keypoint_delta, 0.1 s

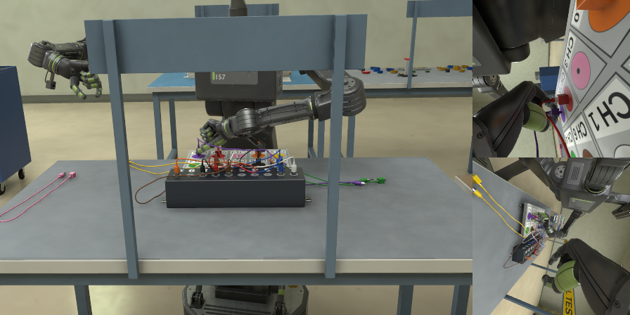R -439 259 1434, 40 51 -76, 89 -1 46, 13, tips 15 27 124, 15 66 125, 6 43 74, -10 40 66, -22 39 59. L -124 456 1504, -79 61 4, 5 14 -99, 2, tips 11 -35 124, 18 -58 127, 7 -45 63, -10 -43 56, -22 -42 51. Base. Camera 530, -1 31 95, 100 2 0

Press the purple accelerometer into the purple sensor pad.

R500500500504500501496500497t500500500i500500500m500500500r500500500l500500500 L499502500501499504501500495t506478493i501523491m500500500r500500500l501501501 B500500500
